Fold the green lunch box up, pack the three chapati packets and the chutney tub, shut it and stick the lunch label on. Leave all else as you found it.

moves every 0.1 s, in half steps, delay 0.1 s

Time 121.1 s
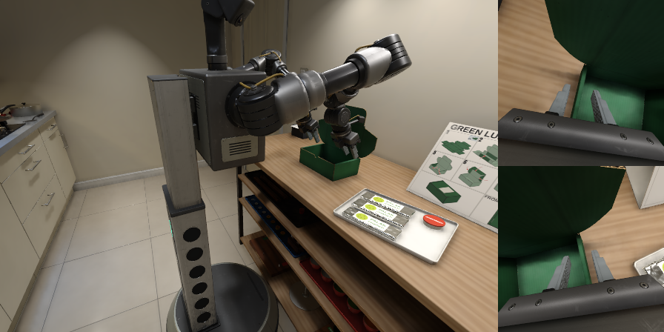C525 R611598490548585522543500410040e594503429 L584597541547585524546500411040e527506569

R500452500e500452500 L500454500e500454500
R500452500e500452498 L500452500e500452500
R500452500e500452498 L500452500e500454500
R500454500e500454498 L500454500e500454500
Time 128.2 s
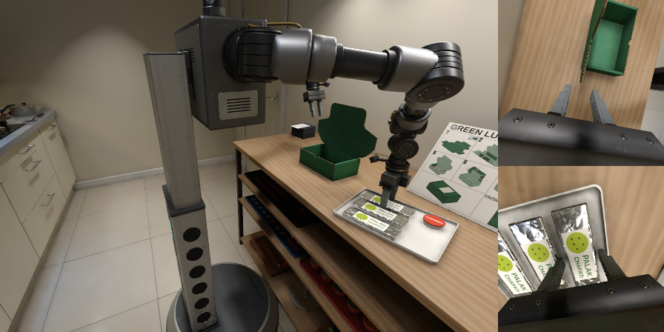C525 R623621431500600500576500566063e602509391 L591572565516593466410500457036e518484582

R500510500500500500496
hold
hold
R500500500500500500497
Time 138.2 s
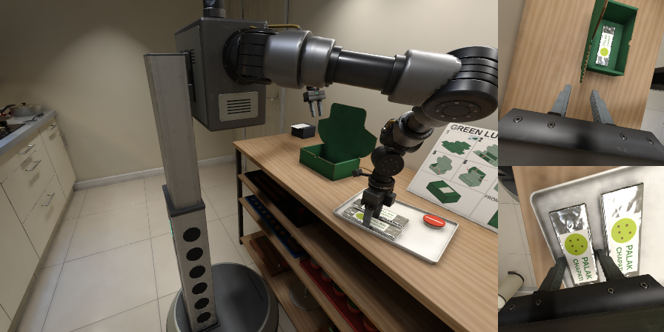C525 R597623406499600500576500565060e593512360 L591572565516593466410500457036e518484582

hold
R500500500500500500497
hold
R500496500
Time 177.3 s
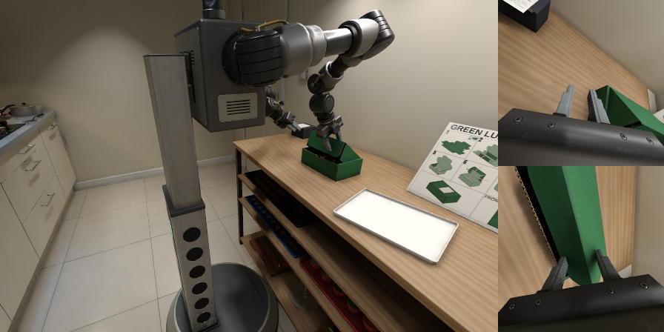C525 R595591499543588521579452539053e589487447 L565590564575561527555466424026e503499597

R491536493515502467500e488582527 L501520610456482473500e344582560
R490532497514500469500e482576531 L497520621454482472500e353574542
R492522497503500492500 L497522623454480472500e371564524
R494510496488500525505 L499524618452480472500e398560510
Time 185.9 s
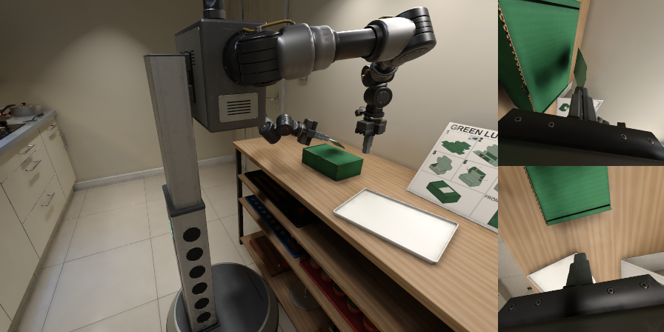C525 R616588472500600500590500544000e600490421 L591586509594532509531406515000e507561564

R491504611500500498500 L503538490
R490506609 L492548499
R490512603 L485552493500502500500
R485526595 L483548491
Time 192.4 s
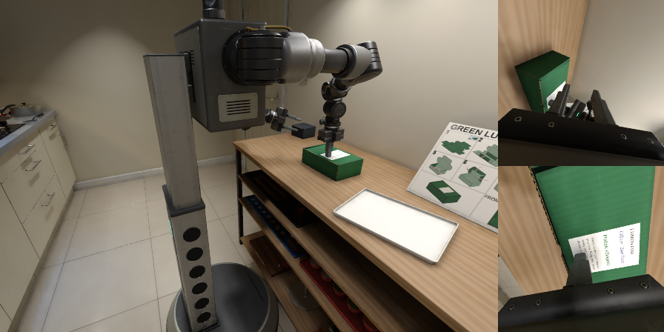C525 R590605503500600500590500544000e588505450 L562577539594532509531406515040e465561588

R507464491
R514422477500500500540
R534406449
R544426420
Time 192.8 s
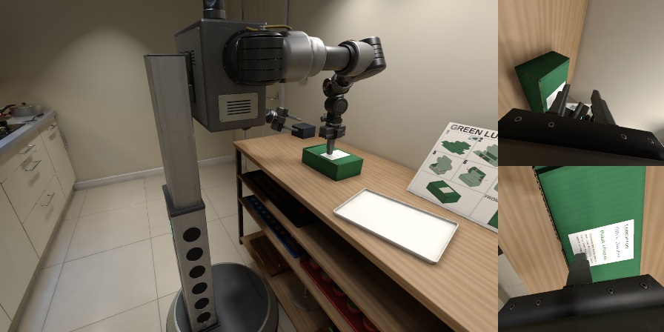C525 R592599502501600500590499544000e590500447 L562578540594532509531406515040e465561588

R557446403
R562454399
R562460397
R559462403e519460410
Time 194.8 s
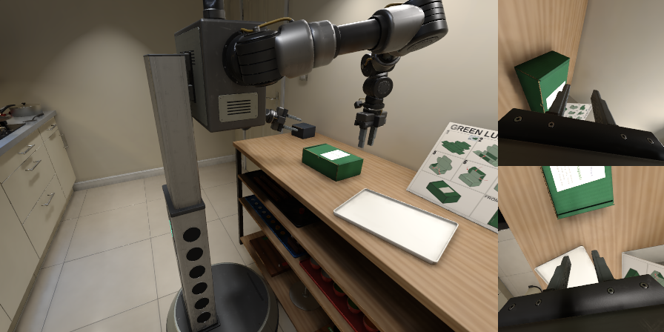C525 R612579467500600500590500544040e600483413 L562577539594532509531406515040e465561588

hold
hold
hold
hold
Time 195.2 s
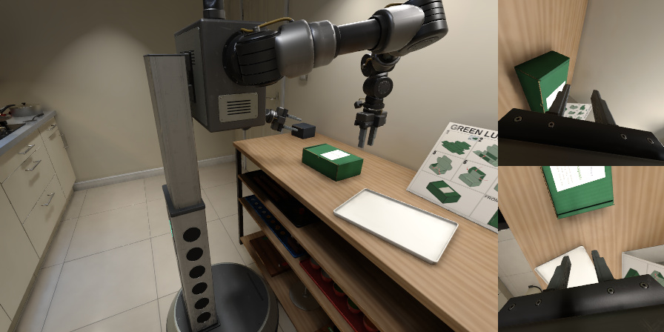C525 R612579467500600500590500544040e600483413 L562577539594532509531406515040e465561588

done
